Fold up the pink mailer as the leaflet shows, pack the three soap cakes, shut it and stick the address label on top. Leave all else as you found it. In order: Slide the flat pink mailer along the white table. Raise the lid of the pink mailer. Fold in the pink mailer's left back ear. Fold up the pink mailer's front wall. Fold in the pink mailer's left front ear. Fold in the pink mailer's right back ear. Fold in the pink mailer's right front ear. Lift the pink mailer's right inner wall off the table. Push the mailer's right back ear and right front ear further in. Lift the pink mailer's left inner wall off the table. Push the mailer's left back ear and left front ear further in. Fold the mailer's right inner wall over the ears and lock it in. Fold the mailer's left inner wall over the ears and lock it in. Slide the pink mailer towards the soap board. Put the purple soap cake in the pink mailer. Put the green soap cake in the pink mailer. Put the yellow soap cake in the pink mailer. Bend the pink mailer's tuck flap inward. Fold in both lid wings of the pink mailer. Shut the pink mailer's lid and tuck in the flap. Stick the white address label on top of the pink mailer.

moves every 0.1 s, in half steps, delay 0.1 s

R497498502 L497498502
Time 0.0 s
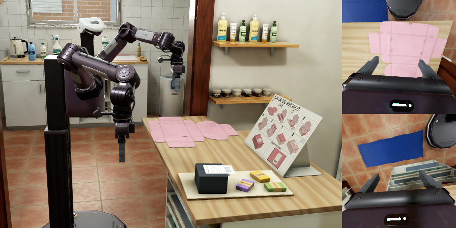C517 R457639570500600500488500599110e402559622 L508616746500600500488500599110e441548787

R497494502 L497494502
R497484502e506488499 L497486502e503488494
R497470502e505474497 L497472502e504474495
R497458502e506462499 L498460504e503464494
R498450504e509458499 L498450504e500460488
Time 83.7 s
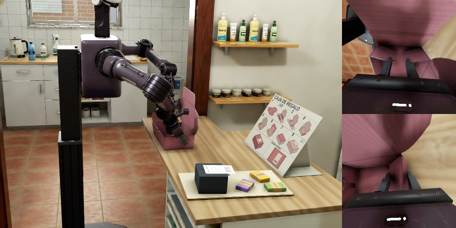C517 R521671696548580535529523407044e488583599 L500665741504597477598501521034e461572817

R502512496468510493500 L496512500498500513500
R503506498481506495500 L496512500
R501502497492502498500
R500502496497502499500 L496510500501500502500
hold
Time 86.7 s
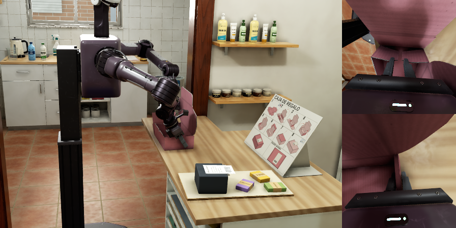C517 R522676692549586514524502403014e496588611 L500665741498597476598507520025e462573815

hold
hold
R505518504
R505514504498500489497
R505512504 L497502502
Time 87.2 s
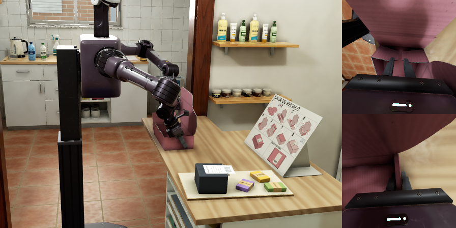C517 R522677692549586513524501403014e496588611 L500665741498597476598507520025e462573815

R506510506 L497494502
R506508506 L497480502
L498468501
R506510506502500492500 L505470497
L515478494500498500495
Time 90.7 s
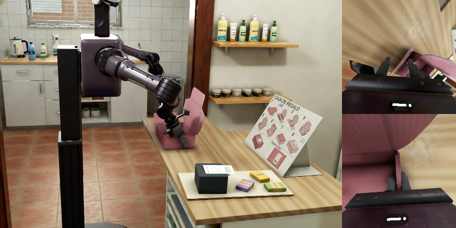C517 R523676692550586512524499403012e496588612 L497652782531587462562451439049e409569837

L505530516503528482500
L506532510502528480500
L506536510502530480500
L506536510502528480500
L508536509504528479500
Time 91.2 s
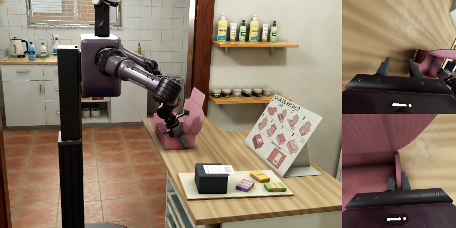C517 R523676692550586512524499403011e496588612 L498662786535582455533444424049e409571837

L507536505504526479500
L509530492503520485500
L508522477503514489500
L510514462e532502500
L511508455
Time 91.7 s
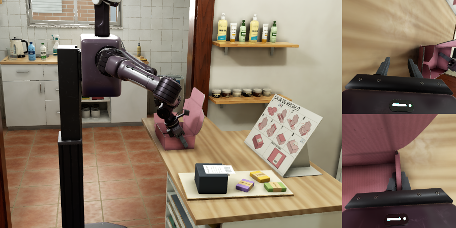C517 R523676692550586512524499403011e496588611 L501669783537579451513443419049e414573836

L507502468
hold
L499500498
hold
L502496496
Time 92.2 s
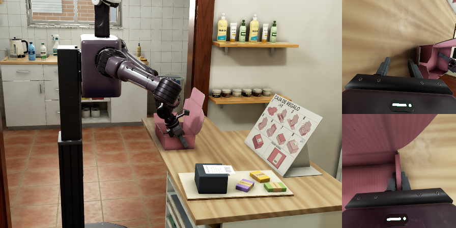C517 R523676692550586512524499403011e496588611 L502670779538579451513443419049e417573836

L515480478501502497500
L524466458501502495500
L521464453500500493500
L517468458500500493500
L513472458502498492500
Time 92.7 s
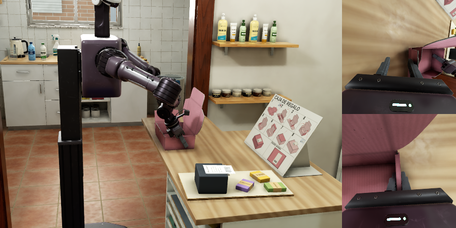C517 R523676692550586512524500403011e496588611 L506664771540577451510443418049e419573836

L510476457502498492500
L508482454502498492500
L510486450502498492500e531500494
L511490447500498493500e534500494
L512496449500496493503e535504493
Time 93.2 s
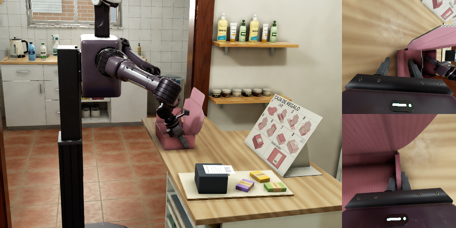C517 R523676692550586512524499403011e496588611 L510658758548575454507444417049e426573835

L511502455502496492503e536508491
L508504461502498492506
L507508464502498487500
L507514464501498486500
L504518467500498488500
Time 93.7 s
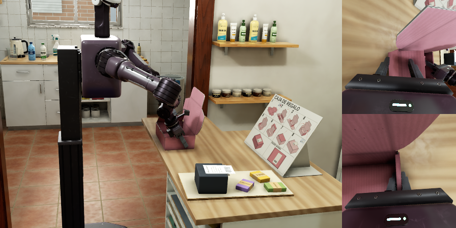C517 R523676692550586512524500403012e496588611 L512660748556571457505445417052e432575833

L502520476502498492500
L497518483503498494500
L491514489506498494500
L488514491510498497500
L487516494512496500495
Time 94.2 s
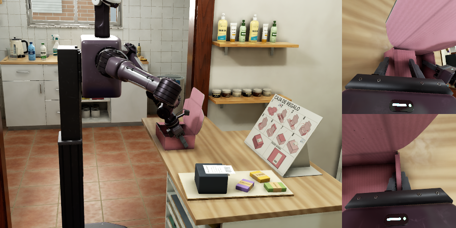C517 R523676692550586512524500403011e496588611 L512664743563568461503448415055e437581831

L494522497519494505500
L500526500527492507492
L503524501533490509500
L504524502533490509500
L504522502535490508497
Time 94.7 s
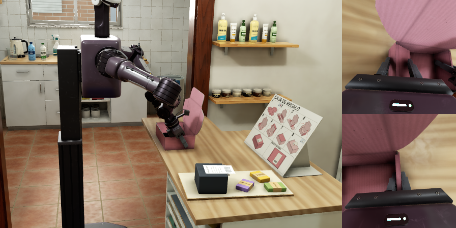C517 R523676692550586512524500403011e496588611 L511670743560578484513470405047e450583824

L500520504536490510495e575518434
L500516504536488510500
L501512506533488509500
L500506504521494504500
L499502503508498502500
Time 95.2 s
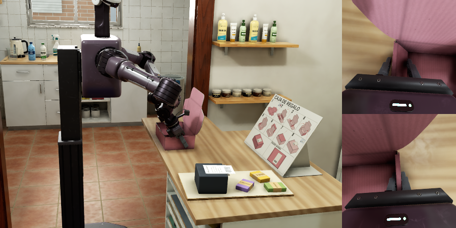C517 R523676692550586512524500403011e496588612 L512673744555583511522499402043e466590808

hold
hold
L499500503
L498500504500500500487
L498502508501500502500
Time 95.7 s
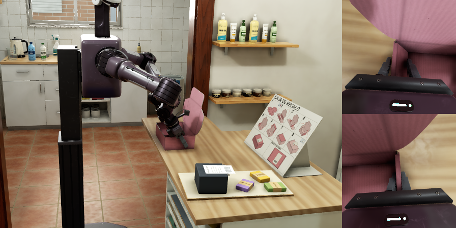C517 R523676692550586512524500403011e496588612 L512673744554583512522499403043e466590808

L496504514501500502471
L497504518501500502500
L496502516
L496502514501500502470
hold
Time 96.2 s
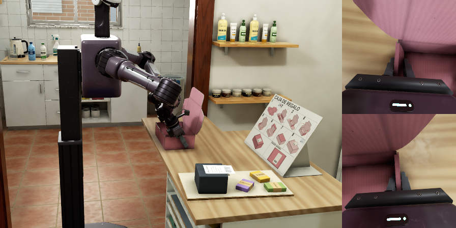C517 R523676692550586512524500403011e496588612 L511674746553584511522498403020e464589810

hold
hold
L500512500502500496500
R499512503502498492503 L500518500502500492500
R499514503 L500526500501500490500
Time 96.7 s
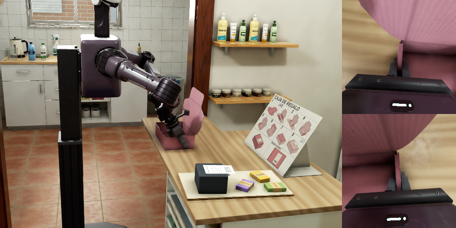C517 R523676693550586512524500403011e496588612 L511674748554583512523500403009e464589810

R501516502500500493504 L498532501503500489510
R502520503500502493500 L498532501502500492505
R505520504 L496532500501500497500
R505520504 L497538499500500504500
L498538501500500504500
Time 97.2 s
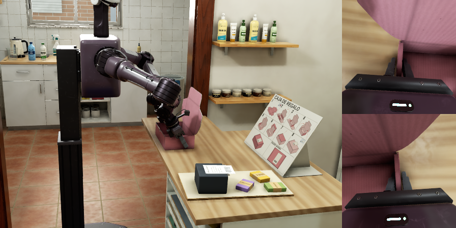C517 R523677692549586511523500403015e497589612 L511676747553584512523500403014e463590810

L503532501
hold
hold
hold
hold
R506494506503500489500 L506498503502500487500
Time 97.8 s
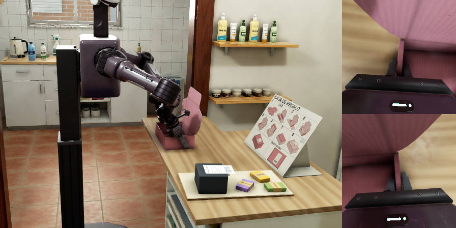C517 R523677692549586511523500403015e497589612 L510677747549587511523500403015e464590810

R506476506503500489492 L505476504503500489493
R505474509 L506474503
R496482505 L497482499
hold
hold
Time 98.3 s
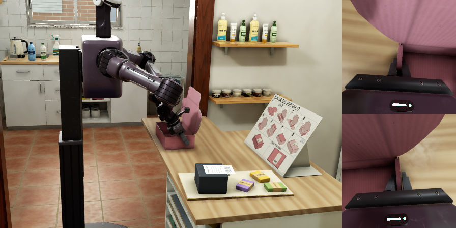C517 R524673693553584512523500403009e497588611 L511673748553584512523500403009e463589811

hold
L500500500500500500497
R498494501500500500497 L500494500
R497488499 L497488499
R496490500 L497490499
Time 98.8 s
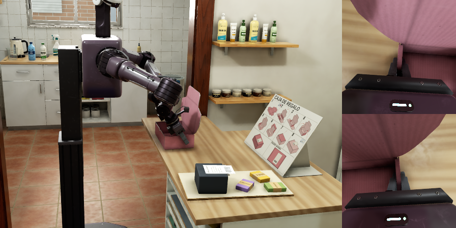C517 R524672693553584513523500403009e496588611 L511672748553584512523500403009e463589811

hold
hold
hold
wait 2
R496500500 L496500500
hold
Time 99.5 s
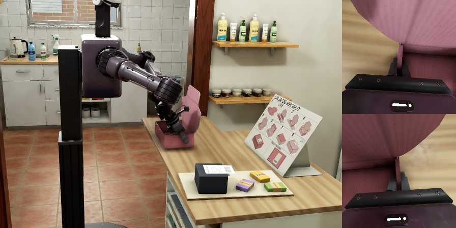C517 R524671693553584512523500403009e496587611 L511671748553584512523500403009e463589811

hold
hold
B501497500
B503489500
B505478500
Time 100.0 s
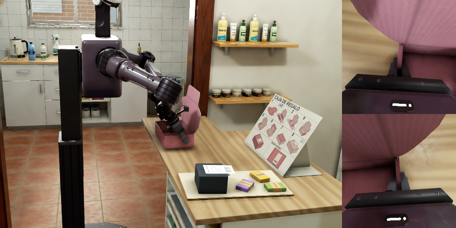C517 R524671692553584512523500403009e497588609 L511672747553584512523499403009e464589809

B508466499
L501498490 B511456499
B512449499
B513445500
B514444500
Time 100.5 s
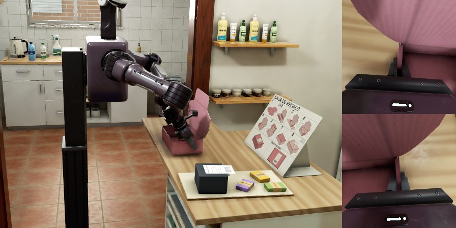C517 R536671668553584512523500403009e508587586 L523672723553584512523500403009e476589786

B514445499
B513448499
B511453499
B509460500
B507470500
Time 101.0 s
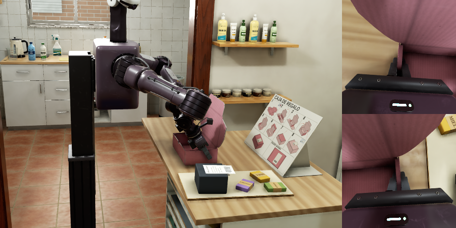C517 R548672644553584513522500403009e519588565 L536672699553584512522500403009e487589765

B505482500
B502493500
hold
hold
hold
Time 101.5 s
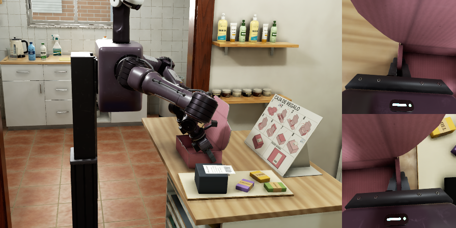C517 R551671639553584512523500403009e524588557 L538672694553584512523500403009e491588757

hold
R500500496
hold
hold
hold
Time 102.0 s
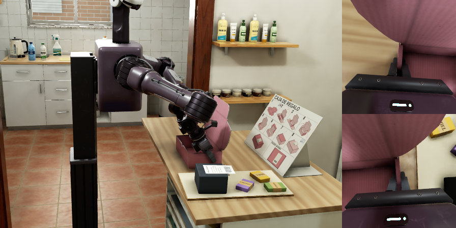C517 R551671638553584512522500403009e523588557 L538672693553584512522500403009e491589756

R524500518 L523498519
R552500535 L549500534
R561500538 L561500538
R560500537 L561500538
R559498535 L560498537
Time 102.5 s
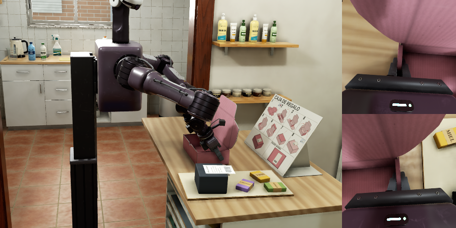C517 R564672646553584513523500403009e528588564 L551672701553584512522500403009e489585760

R558496533 L558496533
R548498528 L548496528
R538502522 L538500522
R541506523 L542504524
R547508526 L547508526
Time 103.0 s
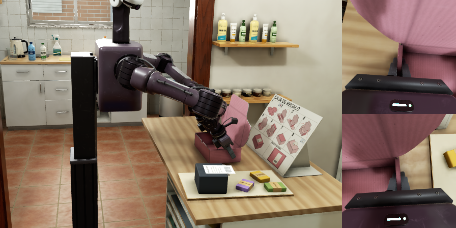C517 R576673654553584513523500403009e531589572 L564673708553584512522500402009e489584760

R531506517 L532504519e509496492
Re506496515 Le507496492
R499502498499500498500 L500498500
hold
R499502498499500498513 L499498498501500497513
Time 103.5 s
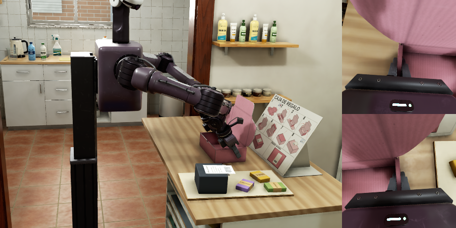C517 R582673657553584512523500403009e533588577 L569674712552584512522500403009e490583759

hold
hold
hold
hold
R495498499
hold
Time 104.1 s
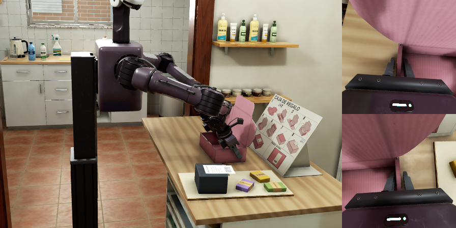C517 R582674657553584512523499403022e533589577 L570674712553584512522500403022e490583759

hold
hold
hold
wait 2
R498498497
hold
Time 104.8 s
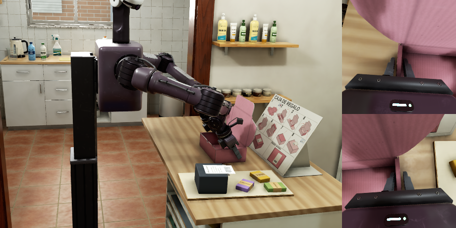C517 R582674657553584512523499403022e533589577 L569674712553584512522500403022e490583759

hold
hold
R497480502500500500508 L495482503500500500508
R490460503501500502514 L491462505501500502514
R484448500499502505500 L485448502499500505500
R479444496497502511519 L479444496497500511518
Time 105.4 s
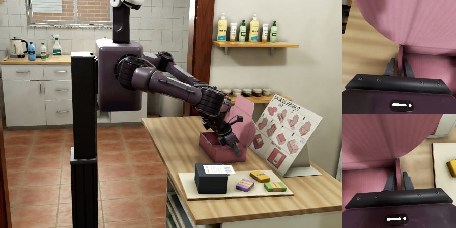C517 R581670657552584512523500403022e533587576 L569670712553584512522500402022e489582760

R482448489500502512500 L479448496498504513500
R489458481500504512509 L479454500499508510500
R496472470502510511500 L480462502500516507500
R502482460503514510507 L484468505500524507500
R503492452503516510500 L485476506500528507500
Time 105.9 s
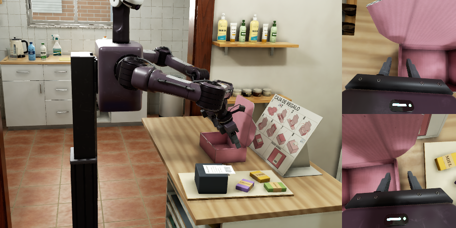C517 R578658653544589510518502402046e533582574 L564657712546589507515500401040e487575764

R502498451504516511509 L489478504500530507496
R497502451503516512500 L489484502500532507500
R495504452503518512509 L493488500501534509494
R495506455503518512500 L495490499501534509500
R497504455503516512508 L495492499500532507500e501486502
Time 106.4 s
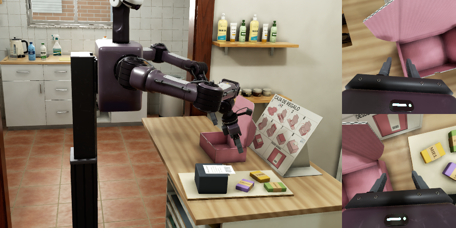C517 R578658638534594506500506400071e529582565 L561651713538592493482500402040e482571768

R501500453503516512500e495484487 L493494500500532507500
R504496451503516512507e495474484 L490492499500532507500
R506494450503516512500e495482487 L488490500500532507500
R506494450503518512506e494484485 L488488500500532507497
R506494450503518512500e495478487 L486486499501534509500
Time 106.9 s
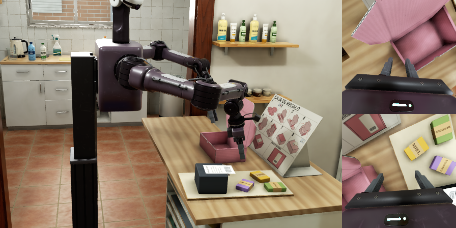C517 R580657625523597504483508402092e527577559 L559649713527594482453497412031e481568768

R505494449502516511504e496476489 L485486502501534509500
R501496449502514511500e492486486 L485484502500532507500
R498500453502514508500e494496490 L485486502500530507500
R496500472500510504500e498498497 L489490502500518504500
hold
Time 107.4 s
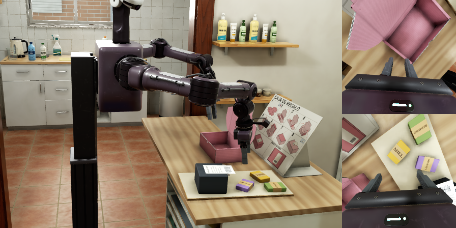C517 R581657613515599503469508405096e525573555 L556646713515596476430493429031e483565767

R499496503500500500500
L498498501500500500500
hold
B502504499
B504509497
